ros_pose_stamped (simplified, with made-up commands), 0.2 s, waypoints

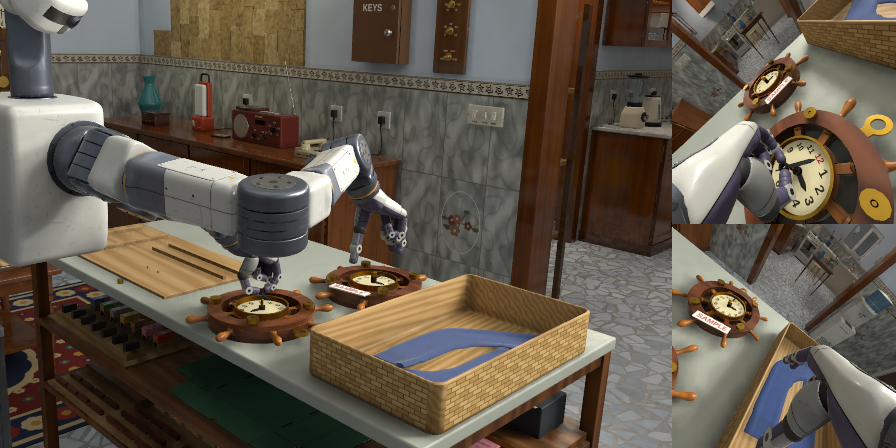R 522 -399 202, 0 0 -100, 100 0 0, 96, tips 15 -13 123, 24 106 124, 7 106 126, -9 40 66, -21 39 59. L 447 -145 61, 0 0 -100, -100 5 0, 3, tips 17 -34 106, 18 -58 108, 7 -45 63, -10 -43 56, -22 -42 51. Base. Camera -478 -1292 599, 68 69 -25, 71 -70 3
right_pose: {position: {x: 0.5222, y: -0.3989, z: 0.2023}, orientation: {x: 0.706, y: 0.708, z: 0.001, w: 0.001}}
right_gripper: {position: 0.0960}
right_thumb: {thumb_x: 0.0151, thumb_y: -0.0125, thumb_z: 0.1228}
right_index: {index_x: 0.0240, index_y: 0.1058, index_z: 0.1243}
right_middle: {middle_x: 0.0067, middle_y: 0.1061, middle_z: 0.1255}
right_ring: {ring_x: -0.0095, ring_y: 0.0401, ring_z: 0.0659}
right_little: {little_x: -0.0215, little_y: 0.0390, little_z: 0.0594}
left_pose: {position: {x: 0.4474, y: -0.1449, z: 0.0608}, orientation: {x: -0.688, y: 0.726, z: -0.002, w: 0.001}}
left_gripper: {position: 0.0026}
left_thumb: {thumb_x: 0.0171, thumb_y: -0.0340, thumb_z: 0.1061}
left_index: {index_x: 0.0184, index_y: -0.0579, index_z: 0.1076}
left_middle: {middle_x: 0.0068, middle_y: -0.0452, middle_z: 0.0628}
left_ring: {ring_x: -0.0099, ring_y: -0.0430, ring_z: 0.0563}
left_little: {little_x: -0.0218, little_y: -0.0418, little_z: 0.0508}
base: {forward: 0.0000, left: 0.0000, turn_left: 0.000}

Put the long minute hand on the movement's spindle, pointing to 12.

right_pose: {position: {x: 0.5221, y: -0.3990, z: 0.2028}, orientation: {x: 0.706, y: 0.708, z: 0.001, w: 0.001}}
right_thumb: {thumb_x: 0.0151, thumb_y: -0.0126, thumb_z: 0.1227}
right_index: {index_x: 0.0241, index_y: 0.1058, index_z: 0.1245}
right_middle: {middle_x: 0.0066, middle_y: 0.1063, middle_z: 0.1255}
right_ring: {ring_x: -0.0095, ring_y: 0.0401, ring_z: 0.0660}
right_little: {little_x: -0.0209, little_y: 0.0395, little_z: 0.0600}
left_pose: {position: {x: 0.4492, y: -0.1459, z: 0.0578}, orientation: {x: -0.744, y: 0.668, z: -0.002, w: 0.002}}
left_gripper: {position: 0.0000}
left_thumb: {thumb_x: 0.0173, thumb_y: -0.0388, thumb_z: 0.1041}
left_index: {index_x: 0.0189, index_y: -0.0532, index_z: 0.1055}
left_middle: {middle_x: 0.0068, middle_y: -0.0445, middle_z: 0.0627}
left_ring: {ring_x: -0.0100, ring_y: -0.0432, ring_z: 0.0562}
left_little: {little_x: -0.0212, little_y: -0.0409, little_z: 0.0514}
base: {forward: -0.0001, left: -0.0006, turn_left: 0.000}
